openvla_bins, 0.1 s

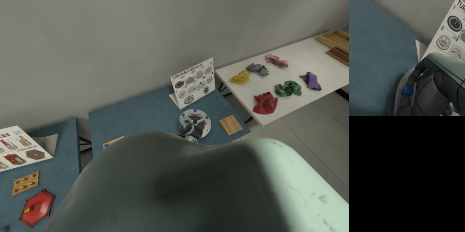R 65 93 915, -1 45 89, -23 -87 43, 10, tips 23 35 128, 24 74 130, 8 54 76, -14 52 67. Base. Camera 1678, 0 -46 -89

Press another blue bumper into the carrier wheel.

123 123 123 128 127 127 35 128 128 128 128 128 128 128 128 128 128 128 129 128 128 128
